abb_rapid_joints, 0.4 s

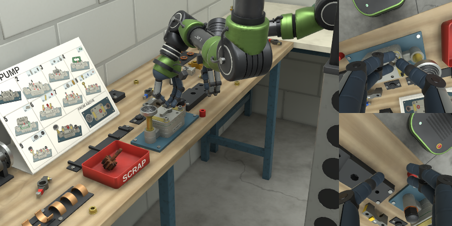R joints -16 -17 98 -38 -63 -109, 385 -194 880, 0 0 -100, -74 67 0, 36, tips 0 -27 145, 12 26 147, -12 26 147. L joints -38 -2 94 -38 -100 -80, 399 56 936, -1 -2 -100, 40 92 -2, 1, tips 0 9 145, 12 -9 146, -12 -10 146. Torso joints 821. Base. Camera -284 1150 1578, 47 -75 -47, -86 -51 -3
T_ROB_R: MoveAbsJ [-16.3,-16.5,97.9,-37.8,-63.3,-109.3], vmax, fine, tool0;
T_ROB_R: g_MoveTo 35.8;
T_ROB_R: Set_thumb [0.0,-27.0,145.4];
T_ROB_R: Set_index [11.5,25.8,146.5];
T_ROB_R: Set_middle [-11.5,26.1,146.6];
T_ROB_L: MoveAbsJ [-37.7,-2.0,93.9,-38.3,-100.1,-80.1], vmax, fine, tool0;
T_ROB_L: g_MoveTo 1.2;
T_ROB_L: Set_thumb [0.0,9.0,144.8];
T_ROB_L: Set_index [11.5,-8.8,146.3];
T_ROB_L: Set_middle [-11.5,-9.9,146.2];
Set_torso [820.7];
Set_base [0.0,0.0,0.0];

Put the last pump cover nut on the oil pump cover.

T_ROB_R: MoveAbsJ [-16.4,-16.6,98.0,-37.8,-63.3,-109.3], vmax, fine, tool0;
T_ROB_R: g_MoveTo 35.7;
T_ROB_R: Set_thumb [0.0,-27.0,145.3];
T_ROB_R: Set_index [11.5,26.3,146.5];
T_ROB_R: Set_middle [-11.5,26.2,146.5];
T_ROB_L: MoveAbsJ [-31.3,5.9,83.3,-37.4,-88.6,-90.1], vmax, fine, tool0;
T_ROB_L: g_MoveTo 0.0;
T_ROB_L: Set_thumb [0.0,2.4,142.4];
T_ROB_L: Set_index [11.5,-2.2,143.4];
T_ROB_L: Set_middle [-11.5,-3.4,143.4];
Set_base [0.1,-0.1,0.0];
